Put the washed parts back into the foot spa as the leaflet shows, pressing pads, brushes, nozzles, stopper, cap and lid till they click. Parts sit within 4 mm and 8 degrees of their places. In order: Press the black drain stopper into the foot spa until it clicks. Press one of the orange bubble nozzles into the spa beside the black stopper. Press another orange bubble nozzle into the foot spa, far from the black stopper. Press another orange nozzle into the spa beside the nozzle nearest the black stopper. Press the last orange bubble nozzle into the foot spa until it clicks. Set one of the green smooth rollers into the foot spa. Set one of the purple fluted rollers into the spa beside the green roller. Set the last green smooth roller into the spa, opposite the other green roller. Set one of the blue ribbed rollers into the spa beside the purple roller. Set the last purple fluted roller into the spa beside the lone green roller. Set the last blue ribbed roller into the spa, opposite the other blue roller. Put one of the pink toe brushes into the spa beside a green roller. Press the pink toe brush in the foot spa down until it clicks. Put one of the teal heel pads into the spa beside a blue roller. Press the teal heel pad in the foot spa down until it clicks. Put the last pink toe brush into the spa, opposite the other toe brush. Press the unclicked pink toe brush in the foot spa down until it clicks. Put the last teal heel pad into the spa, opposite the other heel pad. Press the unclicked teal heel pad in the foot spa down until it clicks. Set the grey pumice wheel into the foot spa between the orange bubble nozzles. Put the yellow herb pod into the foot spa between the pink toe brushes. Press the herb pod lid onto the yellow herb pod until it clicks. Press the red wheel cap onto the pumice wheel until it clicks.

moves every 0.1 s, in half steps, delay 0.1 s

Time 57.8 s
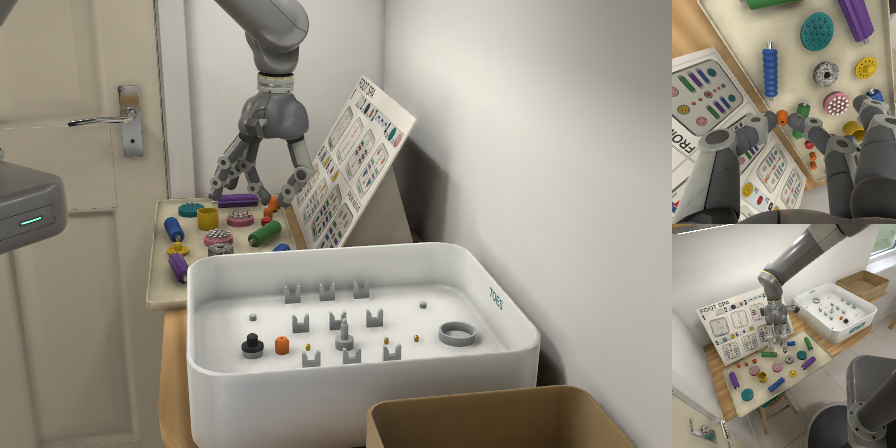C520 R476609576495600503408495539012t500479676i530594676m500515678r470596676e415483523

R538478381498520501500
R540480380500520500500
R540482380500518500500
R540484380498518501500
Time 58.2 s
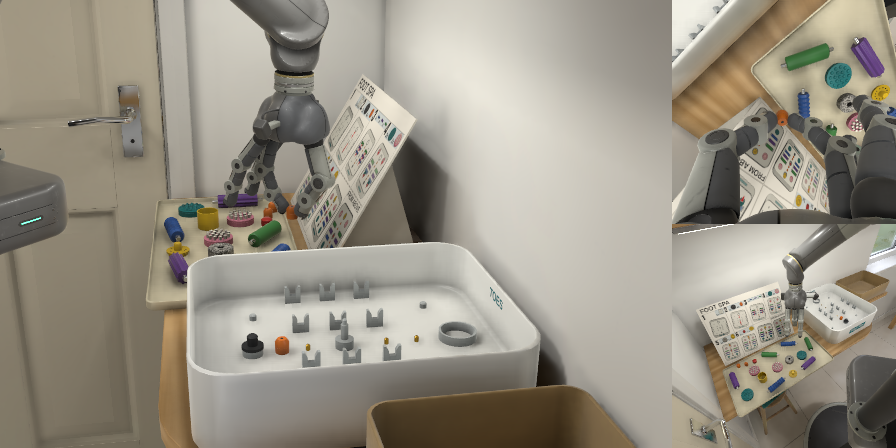C520 R484605552496600504414494551012t500479676i530594676m500515678r470596676e412481515

R543488380498520501500
R544494382499520498500e511510469
R547500380499518498500e516516470
R551506385498518501500
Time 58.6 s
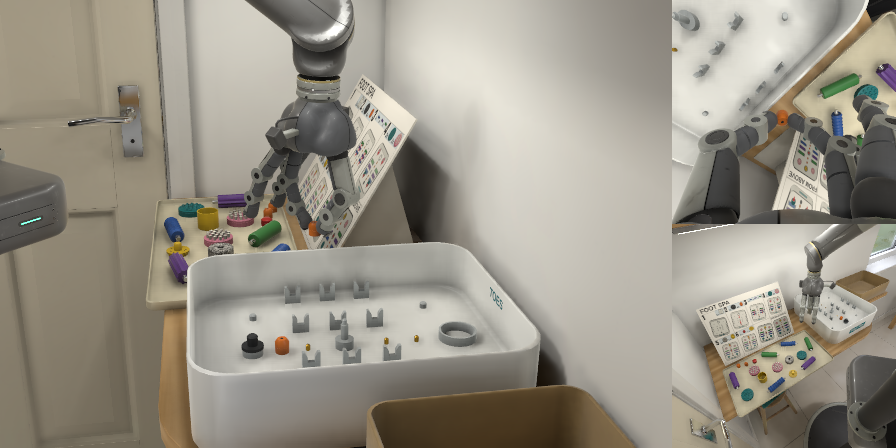C520 R494602525496600504423494563012t500479676i530594676m500515678r470596676e413482506

R558514389498520501500
R571524398499520498500
R582532410499520498500
R587538428499518498500
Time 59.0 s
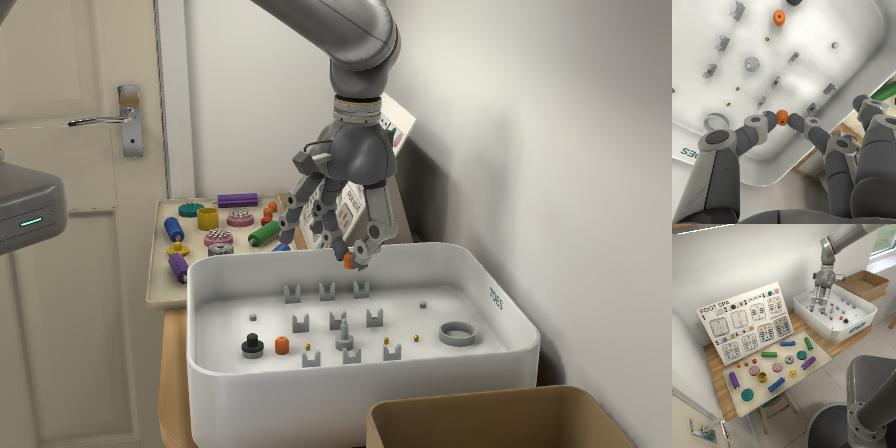C520 R507605501496600505433494574012t500479676i530594676m500515678r470596676e422490498

R584542446499516498500
R563540468499512498500
R538536482499508498500
R517522493
